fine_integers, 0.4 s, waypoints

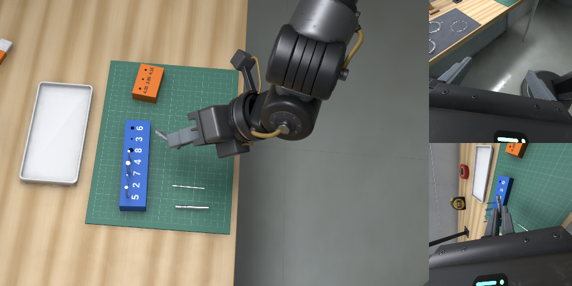R 433 -663 80, 46 -55 -69, -78 11 -61, 7. L 530 79 189, -2 -83 -56, -96 17 -21, 110. Camera 765 -274 1015, -35 -33 -88, -75 66 5
43252,-66337,7963,-16676,23033,-12059,684,52953,7880,18945,14145,-18787,9755,11000

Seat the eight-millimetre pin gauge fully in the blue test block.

45925,-69357,7963,-6686,24424,-8360,438,53012,7972,18898,14151,-18778,9760,11000
